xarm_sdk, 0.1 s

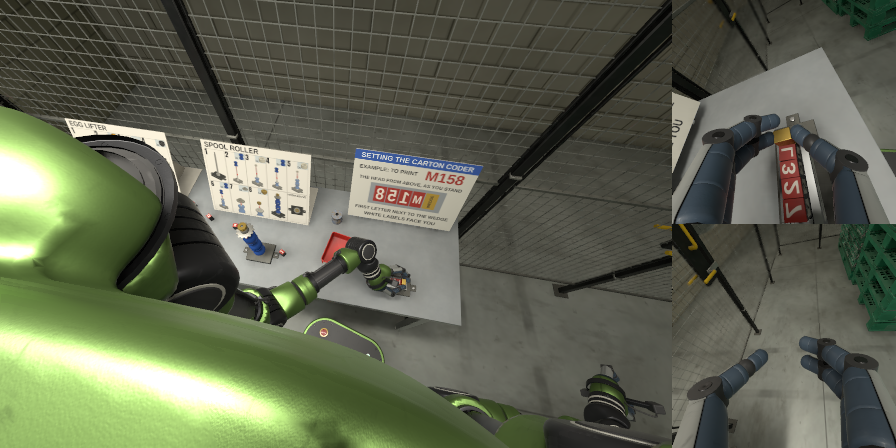R 337 -685 153, 40 -71 -58, -90 -42 -11, 35, tips 0 -26 146, 12 25 147, -12 26 147. L 390 -90 68, 35 -74 -57, -89 -8 -44, 13, tips 0 15 145, 12 -13 145, -12 -16 147. Base. Head 26 63. Camera 89 26 952, 41 20 -89, 44 -90 0
right.set_servo_cartesian([336.7, -684.9, 153.4, -169.2, -53.9, -73.8])
right.set_gripper_position(233)
right.move_thumb(0.0, -26.4, 145.6)
right.move_index(11.5, 24.9, 146.8)
right.move_middle(-11.5, 25.6, 146.6)
left.set_servo_cartesian([390.1, -90.5, 68.4, -142.1, -43.8, -113.2])
left.set_gripper_position(85)
left.move_thumb(0.0, 15.5, 145.3)
left.move_index(11.5, -12.8, 145.1)
left.move_middle(-11.5, -15.7, 146.5)
base.move(0.0, 0.0, 0.0)
head.move(25.8, 62.9)

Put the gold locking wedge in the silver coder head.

right.set_gripper_position(234)
right.move_index(11.5, 25.0, 146.9)
right.move_middle(-11.5, 25.6, 146.8)
left.set_servo_cartesian([389.7, -88.6, 62.8, -142.7, -43.8, -113.2])
left.set_gripper_position(4)
left.move_thumb(0.0, 11.9, 144.2)
left.move_index(11.5, -13.3, 145.1)
left.move_middle(-11.5, -8.3, 144.0)
base.move(0.0, -0.2, 0.0)
head.move(25.7, 62.9)
